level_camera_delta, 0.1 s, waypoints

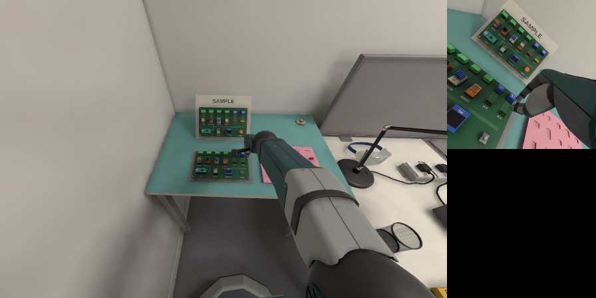R 100 537 436, -5 100 5, 3 -5 100, 1, tips 15 34 125, 16 57 126, 7 44 65. Base. Head 83 49. Camera 605, 0 76 65, 100 0 0

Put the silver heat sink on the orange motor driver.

R500500500500500500499t501509498i501491497m500500500 B406500500 E501500
